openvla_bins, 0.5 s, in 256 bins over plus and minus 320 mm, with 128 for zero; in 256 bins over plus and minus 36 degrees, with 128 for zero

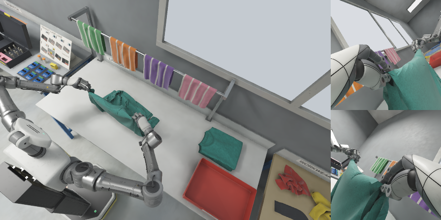R -213 59 1266, -51 -25 82, -26 -87 -43, 0, tips 19 51 132, 27 60 135, 7 60 136, -12 54 132. L -584 -154 1353, 71 45 54, -69 31 65, 0, tips 19 -52 131, 28 -61 135, 6 -57 134, -12 -55 132. Base. Camera 1461, 11 -53 -84

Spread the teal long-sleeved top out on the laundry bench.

112 160 138 112 140 131 0 128 128 128 128 128 128 128 128 128 128 128 128 112 160 137 130 107 128 0 128 128 128 128 128 128 128 128 128 128 128 128 128 128 128
